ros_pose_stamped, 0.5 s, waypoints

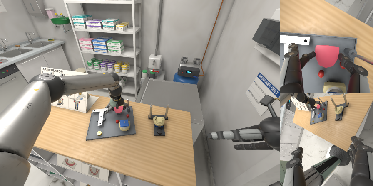R 393 -186 364, 20 64 -74, 42 -74 -52, 126, tips 0 -75 145, 23 74 147, 0 74 147, -23 74 147. L 693 320 59, 26 14 -96, 39 -92 -3, 60, tips 0 41 145, 23 -84 143, 0 -37 147, -23 -86 142. Base. Camera 139 20 695, 76 19 -62, 24 -97 0
right_pose: {position: {x: 0.3925, y: -0.1858, z: 0.3645}, orientation: {x: -0.918, y: -0.172, z: -0.168, w: 0.317}}
right_gripper: {position: 0.1261}
right_thumb: {thumb_x: 0.0000, thumb_y: -0.0753, thumb_z: 0.1451}
right_index: {index_x: 0.0230, index_y: 0.0737, index_z: 0.1467}
right_middle: {middle_x: 0.0000, middle_y: 0.0737, middle_z: 0.1467}
right_ring: {ring_x: -0.0230, ring_y: 0.0737, ring_z: 0.1467}
left_pose: {position: {x: 0.6934, y: 0.3197, z: 0.0593}, orientation: {x: -0.970, y: -0.192, z: -0.140, w: 0.043}}
left_gripper: {position: 0.0595}
left_thumb: {thumb_x: 0.0000, thumb_y: 0.0407, thumb_z: 0.1450}
left_index: {index_x: 0.0230, index_y: -0.0843, index_z: 0.1429}
left_middle: {middle_x: 0.0000, middle_y: -0.0366, middle_z: 0.1466}
left_ring: {ring_x: -0.0230, ring_y: -0.0861, ring_z: 0.1418}
base: {forward: 0.0000, left: 0.0000, turn_left: 0.000}

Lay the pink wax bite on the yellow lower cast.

right_pose: {position: {x: 0.3927, y: -0.1858, z: 0.3645}, orientation: {x: -0.918, y: -0.172, z: -0.167, w: 0.317}}
left_pose: {position: {x: 0.6937, y: 0.3201, z: 0.0850}, orientation: {x: -0.970, y: -0.192, z: -0.140, w: 0.043}}
left_gripper: {position: 0.0449}
left_thumb: {thumb_x: 0.0000, thumb_y: 0.0307, thumb_z: 0.1439}
left_index: {index_x: 0.0230, index_y: -0.0886, index_z: 0.1397}
left_middle: {middle_x: 0.0000, middle_y: -0.0222, middle_z: 0.1445}
left_ring: {ring_x: -0.0230, ring_y: -0.0888, ring_z: 0.1405}
base: {forward: 0.0001, left: 0.0000, turn_left: 0.000}
